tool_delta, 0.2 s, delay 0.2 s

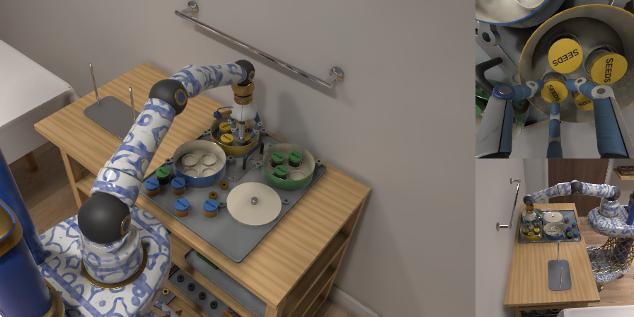R 80 1070 1155, 8 99 -6, 15 5 99, 38, tips 0 -28 146, 23 13 146, -23 13 146. Base. Camera 1121, 4 71 70, 100 -5 0

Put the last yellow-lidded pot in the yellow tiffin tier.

R500500500500500500505t500496500i502501500m497501500 B500500500
